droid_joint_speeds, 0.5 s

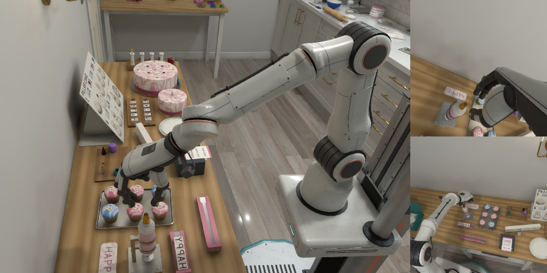R joints -12 6 113 -34 32 32, 643 104 1053, 1 0 -100, 99 -13 1, 39, tips 22 37 177, 34 97 178, 8 97 178, -14 58 93, -30 56 84. Torso joints 541. Base. Camera 579 708 1734, -11 -79 -60, -99 8 8

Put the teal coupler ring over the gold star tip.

[0.36, 0.09, -0.09, 1.04, -0.15, -1.45, 0.71, 0.000, 0.000, 0.000, 0.000, 0.000, 0.000, 0.000, 0.000, 0.000, 0.000, 0.000, 0.000, 0.000, 0.000, 0.000, 0.000, 0.000, 0.000, 0.000]
